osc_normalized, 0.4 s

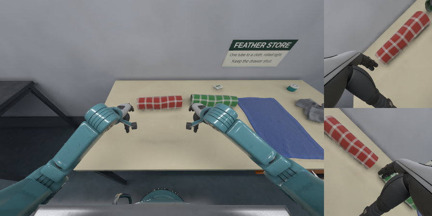R 457 -156 927, 11 0 -99, 99 1 11, 96, tips 15 -12 123, 22 106 124, 4 106 125. L 455 163 927, 10 0 -99, -99 -1 -10, 96, tips 15 12 123, 21 -106 124, 4 -107 125. Base. Head 0 49. Camera 142 0 1373, 66 0 -75, 0 -100 0

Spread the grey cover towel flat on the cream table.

[0.000, 0.000, 0.000, 0.000, 0.000, 0.000, -1.00, 0.000, 0.000, 0.000, 0.000, 0.000, 0.000, 0.000, 0.000, 0.000, 0.000, 0.000, 0.000, 0.000, 0.000, 0.000, -1.00, 0.000, 0.000, 0.000, 0.000, 0.000, 0.000, 0.000, 0.000, 0.000, 0.000, -0.078, 0.000, 0.000, 0.000]
